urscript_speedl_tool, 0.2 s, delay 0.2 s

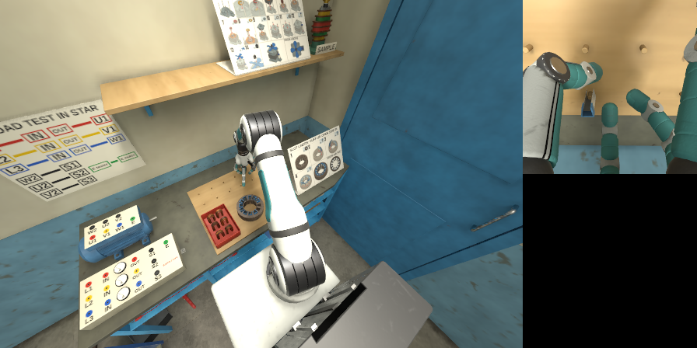R -94 777 712, 1 100 0, -94 1 33, 35, tips 0 -25 146, 106 -34 135, 15 21 146, -15 21 146, -113 -37 129. Base. Camera 886, 0 75 66, 100 0 0

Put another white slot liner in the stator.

speedl(in_tool([-0.097, 0.105, 0.042, 0.04, 0.02, 1.12]), a=5)
rq_move(198)
set_thumb([0.000, 0.000, 0.000])
set_index([0.000, 0.000, 0.000])
set_middle([0.000, 0.000, 0.000])
set_ring([0.000, 0.000, 0.000])
set_little([0.000, 0.000, 0.000])
set_base([0.000, 0.000, 0.00])
